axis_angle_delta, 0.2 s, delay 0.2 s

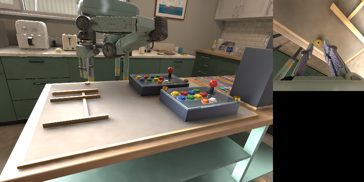R 423 -190 73, 0 0 -100, 60 -80 0, 33. Base. Camera 1232 -251 305, -85 38 -38, 38 92 8

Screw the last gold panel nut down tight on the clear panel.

position: 0.0 -0.1 -1.4; rotation: 0.72 0.69 -0.04 0.5; gripper: 3.6
base: 0.0 0.0 0.0
